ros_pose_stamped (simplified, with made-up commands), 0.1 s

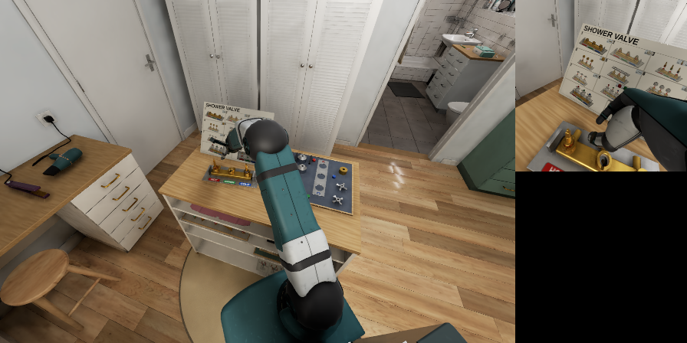R 755 31 128, 21 42 -88, 83 -56 -7, 9, tips 16 30 124, 16 64 125, 6 43 73. Base. Head -21 46. Camera -10 144 774, 66 -25 -71, -37 -93 -1
pose: {position: {x: 0.7546, y: 0.0311, z: 0.1279}, orientation: {x: -0.861, y: -0.448, z: -0.197, w: 0.140}}
gripper: {position: 0.0086}
thumb: {thumb_x: 0.0155, thumb_y: 0.0303, thumb_z: 0.1239}
index: {index_x: 0.0157, index_y: 0.0642, index_z: 0.1251}
middle: {middle_x: 0.0062, middle_y: 0.0435, middle_z: 0.0730}
base: {forward: 0.0000, left: 0.0000, turn_left: 0.000}
head: {pan: -0.374, tilt: 0.805}

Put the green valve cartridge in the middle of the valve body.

pose: {position: {x: 0.7354, y: -0.0294, z: 0.1261}, orientation: {x: -0.873, y: -0.435, z: -0.181, w: 0.126}}
gripper: {position: 0.0093}
thumb: {thumb_x: 0.0145, thumb_y: 0.0283, thumb_z: 0.1239}
index: {index_x: 0.0147, index_y: 0.0652, index_z: 0.1251}
middle: {middle_x: 0.0062, middle_y: 0.0435, middle_z: 0.0740}
base: {forward: -0.0003, left: 0.0000, turn_left: 0.000}
